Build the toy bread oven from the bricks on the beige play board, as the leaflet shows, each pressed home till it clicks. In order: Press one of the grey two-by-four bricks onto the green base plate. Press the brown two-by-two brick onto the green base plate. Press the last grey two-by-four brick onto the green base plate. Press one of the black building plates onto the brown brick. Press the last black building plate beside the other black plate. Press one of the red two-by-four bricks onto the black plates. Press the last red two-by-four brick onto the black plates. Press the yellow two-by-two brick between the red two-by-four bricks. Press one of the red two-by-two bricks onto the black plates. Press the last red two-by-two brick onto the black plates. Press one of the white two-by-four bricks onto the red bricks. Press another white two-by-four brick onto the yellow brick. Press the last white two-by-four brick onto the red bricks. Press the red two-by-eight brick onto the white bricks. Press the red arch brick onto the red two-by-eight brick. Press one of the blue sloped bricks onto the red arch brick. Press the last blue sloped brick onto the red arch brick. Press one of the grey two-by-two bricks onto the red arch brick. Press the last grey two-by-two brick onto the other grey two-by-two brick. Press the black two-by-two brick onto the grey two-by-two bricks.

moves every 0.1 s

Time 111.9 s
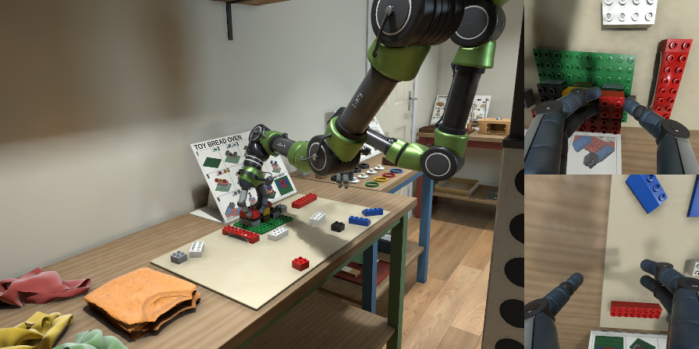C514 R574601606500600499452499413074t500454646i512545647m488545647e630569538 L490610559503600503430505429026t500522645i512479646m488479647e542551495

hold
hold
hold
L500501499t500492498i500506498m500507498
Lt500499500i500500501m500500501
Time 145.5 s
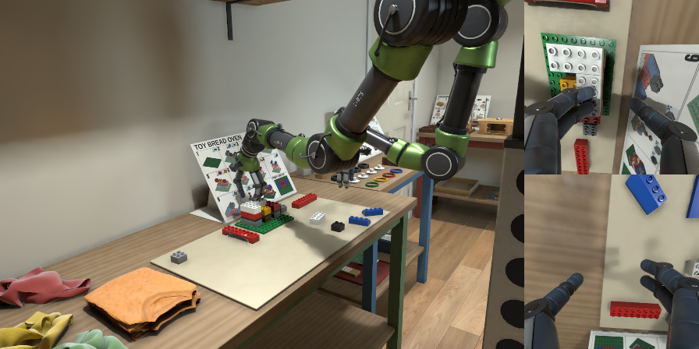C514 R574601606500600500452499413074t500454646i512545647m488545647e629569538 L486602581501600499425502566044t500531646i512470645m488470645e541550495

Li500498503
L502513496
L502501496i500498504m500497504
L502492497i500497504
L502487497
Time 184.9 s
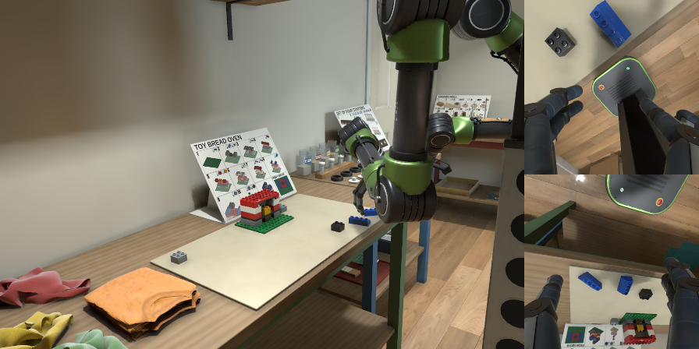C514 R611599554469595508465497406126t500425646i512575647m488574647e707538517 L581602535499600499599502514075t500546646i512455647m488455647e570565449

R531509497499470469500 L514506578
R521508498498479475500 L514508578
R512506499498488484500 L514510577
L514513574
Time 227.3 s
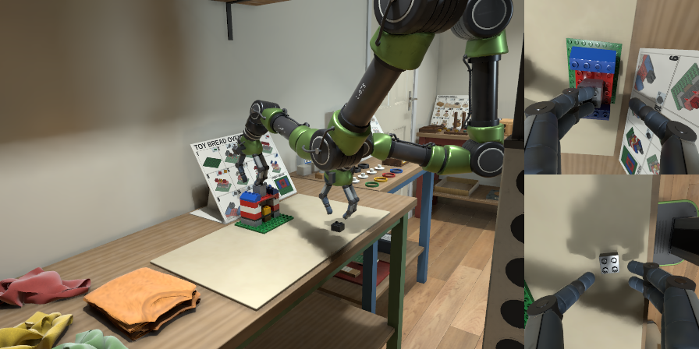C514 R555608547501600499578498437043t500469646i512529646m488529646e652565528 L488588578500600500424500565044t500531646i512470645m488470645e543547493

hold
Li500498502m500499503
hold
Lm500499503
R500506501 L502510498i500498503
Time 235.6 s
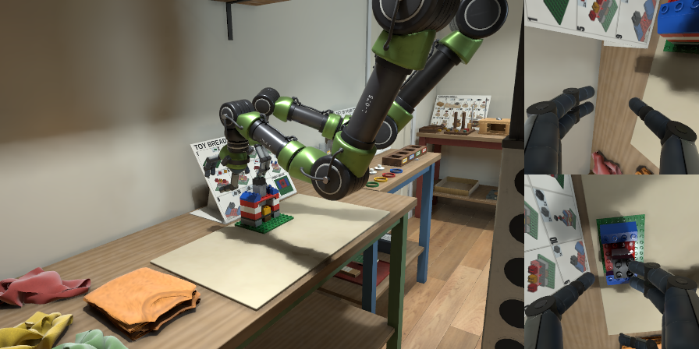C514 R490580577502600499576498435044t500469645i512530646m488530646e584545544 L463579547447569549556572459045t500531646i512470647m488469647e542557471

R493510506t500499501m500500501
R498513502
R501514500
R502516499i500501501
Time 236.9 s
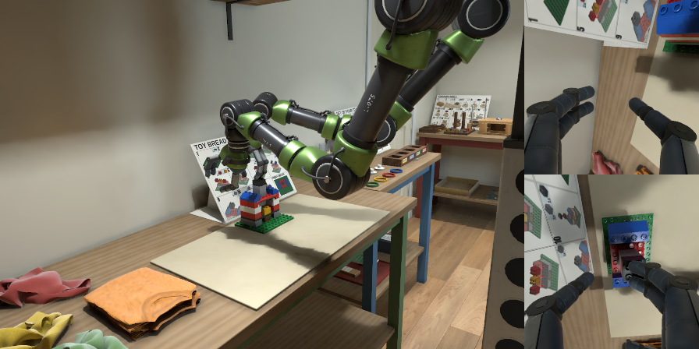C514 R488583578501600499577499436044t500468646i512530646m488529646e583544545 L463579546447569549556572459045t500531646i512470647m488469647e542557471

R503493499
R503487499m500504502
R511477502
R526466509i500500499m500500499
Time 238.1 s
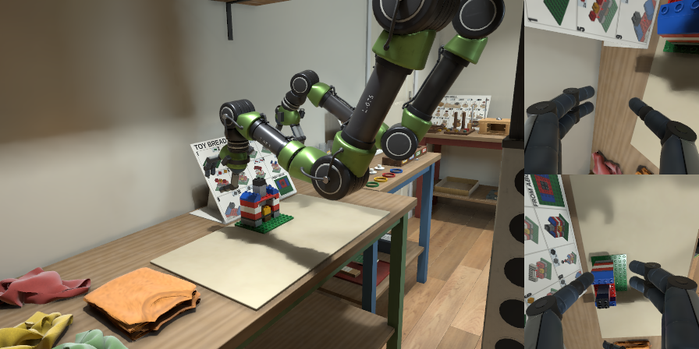C514 R520567590499600500577501436045t500468646i512531647m488530647e602555547 L463579547447569549556572459045t500531646i512470647m488469647e542557471

hold
hold
hold
hold
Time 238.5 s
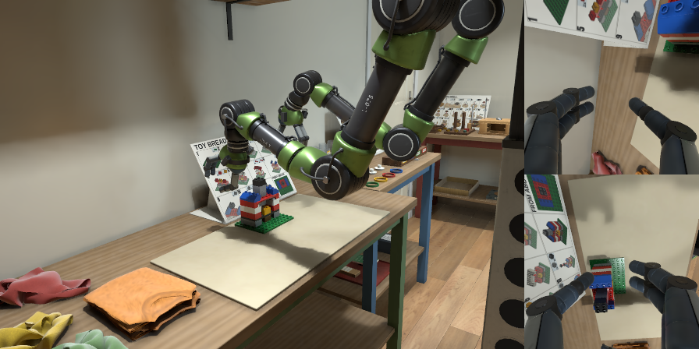C514 R523567592500600500577500436045t500468646i512531647m488530647e603556547 L463579547447569549556572459045t500531646i512470647m488469647e542557471

hold
hold
hold
hold
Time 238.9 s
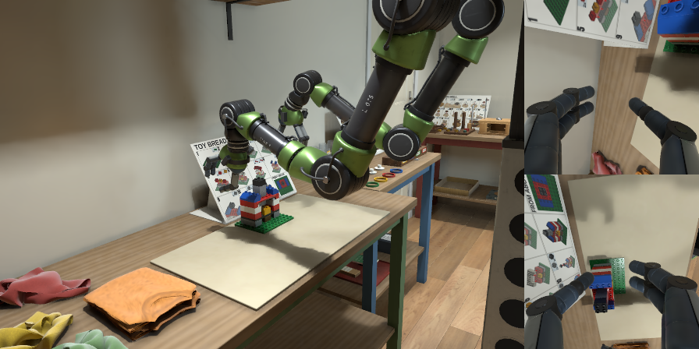C514 R523567592500600500577500436045t500468646i512531647m488530647e603556547 L463579547447569549556572459045t500531646i512470647m488469647e542557471

hold
hold
hold
hold
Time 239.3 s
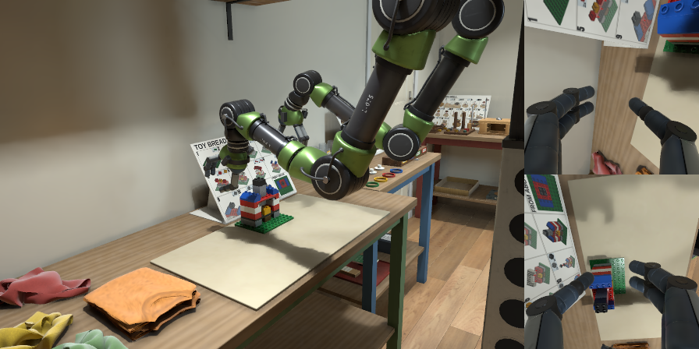C514 R523567592500600500577500436045t500468646i512531647m488530647e603556547 L463579547447569549556572459045t500531646i512470647m488469647e542557471

done
